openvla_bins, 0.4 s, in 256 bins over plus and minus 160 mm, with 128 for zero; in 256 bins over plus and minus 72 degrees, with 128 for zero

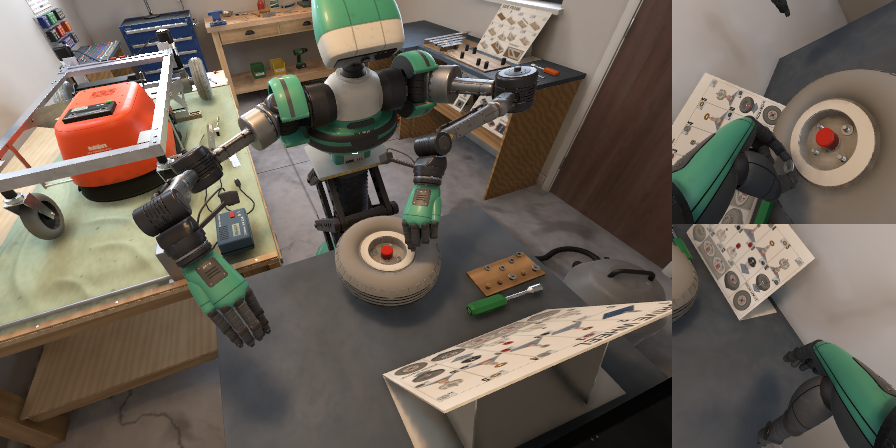R -166 160 571, 7 73 68, 73 43 -53, 95, tips 15 -8 124, 21 102 126, 4 102 125, -12 103 122, -27 100 104. L 183 43 731, 17 78 60, 42 -60 67, 7, tips 15 -30 125, 15 -61 125, 6 -43 73, -10 -40 65, -21 -39 59. Base. Camera 690, -7 -72 -69

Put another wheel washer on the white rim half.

128 128 128 128 128 128 253 128 128 128 128 128 128 128 128 128 128 128 128 128 128 128 103 143 136 128 129 127 13 128 128 128 128 128 128 128 128 128 128 128 128 128 128 128 128 128 128
